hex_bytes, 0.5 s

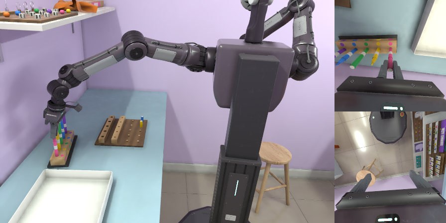R 419 487 1416, 0 100 0, -99 0 14, 110. L -460 576 971, -20 98 -1, 5 0 -100, 14. Base. Camera 730, 2 42 91, 100 -5 0

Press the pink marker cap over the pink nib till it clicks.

7FE7F480080080080000083D7FE8F08048077FCFF6800800800
